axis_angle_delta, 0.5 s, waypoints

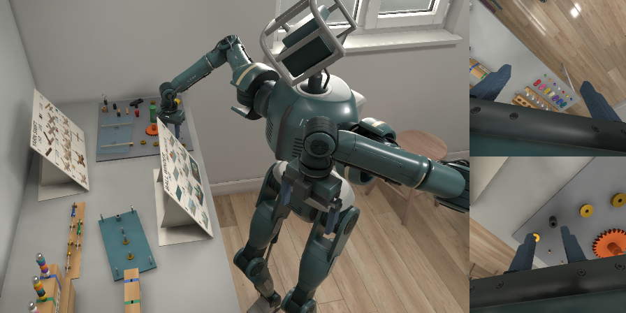R 111 -624 860, 0 0 -100, 51 -86 0, 41. L 358 260 1247, 0 0 -100, -4 100 0, 110. Base. Camera 926 625 1932, -54 -56 -63, -73 68 2

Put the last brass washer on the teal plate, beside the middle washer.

right position: -4.4 1.6 -3.0; rotation: 0.54 0.27 0.80 0.8
left position: 0.0 0.0 0.0
base: 0.0 0.0 0.0
